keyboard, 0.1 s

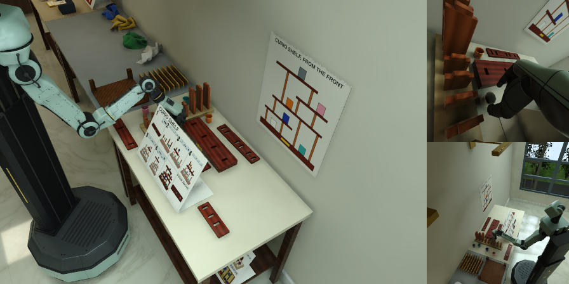R -155 1251 1355, 0 100 0, 98 0 -22, 35, tips 20 19 148, 20 93 150, 8 52 90, -14 48 80. Base. Camera 2111, 3 72 70, 100 -4 0

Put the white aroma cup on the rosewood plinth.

> f1
